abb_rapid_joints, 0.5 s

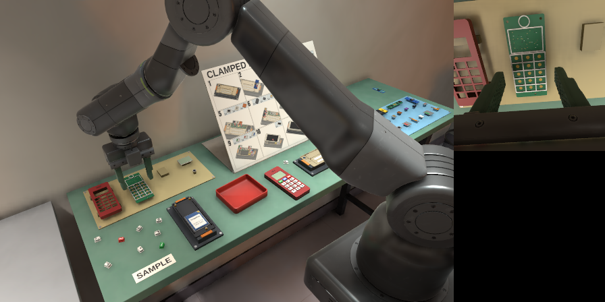R joints -37 59 63 0 58 36, 598 322 47, 0 0 -100, 2 -100 0, 62. Torso joints 462. Base. Camera -87 442 594, 70 -41 -58, -53 -85 -4
MoveAbsJ [-36.9,59.3,62.8,0.1,58.0,35.7], vmax, fine, tool0;
g_MoveTo 62.1;
Set_torso [462.4];
Set_base [0.0,0.0,0.0];

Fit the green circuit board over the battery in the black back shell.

MoveAbsJ [-36.8,60.0,63.0,0.0,56.9,35.5], vmax, fine, tool0;
Set_base [-0.1,0.0,0.0];
